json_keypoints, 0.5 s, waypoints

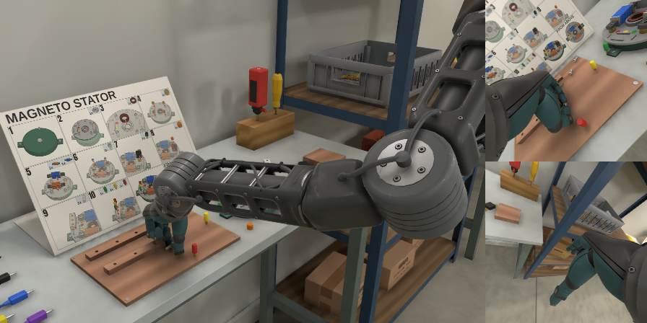R 384 -29 169, 0 0 -100, 100 1 0, 96, tips 15 -12 123, 21 106 124, 4 106 125, -13 107 122. L 261 706 4, 0 0 -100, -96 -28 0, 2, tips 17 -34 107, 18 -57 108, 6 -43 71, -10 -40 64. Base. Camera -501 780 529, 88 -25 -41, -27 -96 1
{"right": {"points": [384.8, -28.7, 289.0, 326.3, -29.1, 169.3, 442.3, -28.2, 168.8], "thumb": [15.0, -12.0, 123.1], "index": [21.1, 105.7, 124.2], "middle": [4.0, 106.3, 125.3], "ring": [-12.5, 106.7, 121.6]}, "left": {"points": [260.7, 705.9, 123.7, 250.8, 702.9, 3.7, 271.6, 709.0, 3.8], "thumb": [17.2, -33.6, 106.5], "index": [18.5, -57.2, 107.5], "middle": [6.4, -43.5, 71.3], "ring": [-10.0, -40.3, 63.6]}, "base": [0.0, 0.0, 0.000]}

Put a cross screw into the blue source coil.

{"right": {"points": [384.2, -29.1, 289.4, 326.3, -29.1, 169.4, 442.3, -29.1, 169.4]}, "left": {"points": [284.5, 678.6, 122.6, 275.1, 675.7, 2.6, 294.8, 681.3, 2.6], "thumb": [17.3, -33.8, 105.9], "index": [18.1, -56.4, 107.4], "middle": [6.4, -43.4, 71.1], "ring": [-10.0, -40.3, 63.5]}, "base": [0.4, -0.5, 0.000]}
